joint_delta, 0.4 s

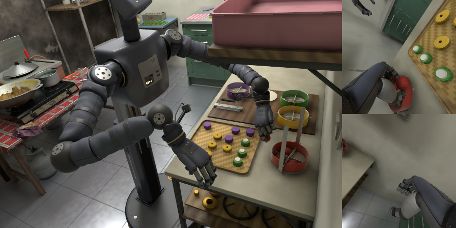R joints 54 62 -45 116 -126 81 -136, 539 -294 245, 0 0 -100, 100 0 0, 47, tips 15 16 124, 21 78 125, 4 79 125, -12 79 122, -28 81 109. L joints 51 42 -61 92 73 -50 -50, 593 148 98, 36 6 -93, -17 99 0, 19, tips 15 -24 124, 15 -72 125, 7 -43 68, -10 -41 61, -21 -40 55. Torso joints 780. Base. Camera 858 -731 833, -56 62 -55, 79 60 -14

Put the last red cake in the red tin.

R500500500499501500500501t500500500i500500500m500500500r500500500l500500500 L556396510333385503642485t500497499i501504500m500500500r500500501l501499500 B500500500
